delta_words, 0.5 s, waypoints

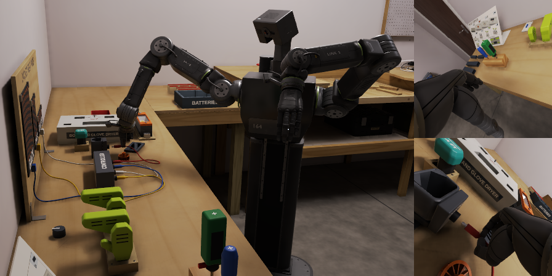R -337 594 1680, -1 100 0, -28 0 96, 0, tips 15 31 90, 16 44 92, 6 38 52, -9 35 47, -18 35 43. L 217 326 1084, 0 100 0, 24 0 97, 81, tips 13 10 103, 18 -89 104, 3 -90 105, -11 -90 102, -24 -88 86. Base. Camera 628, 1 31 95, 100 -3 0

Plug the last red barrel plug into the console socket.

R left 14 near 4t501505497i501495497m500500501r500500500l500500500 L right 0 tipaway 0 B500500500
